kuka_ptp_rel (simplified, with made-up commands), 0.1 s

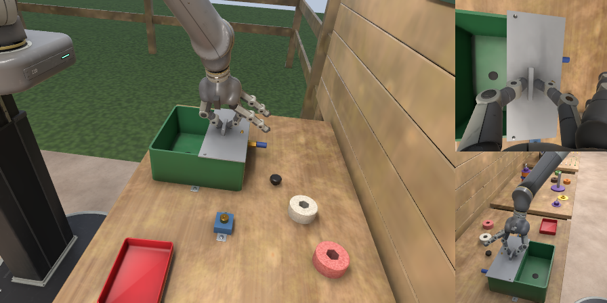R joints 24 46 32 106 -14 31 -4, 620 103 148, 10 33 -94, 99 -1 11, 10, tips 0 -18 176, 30 125 157, 0 15 178, -30 124 157. Torso joints 884. Base. Camera 693 -637 565, -6 82 -58, 99 12 6

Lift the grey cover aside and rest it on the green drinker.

GRIP(0.1)
SET_thumb({thumb_x 0.0, thumb_y 7.5, thumb_z -2.8})
SET_index({index_x 0.0, index_y -2.5, index_z 3.4})
SET_middle({middle_x 0.0, middle_y -10.8, middle_z -4.7})
SET_ring({ring_x 0.0, ring_y -3.5, ring_z 2.3})
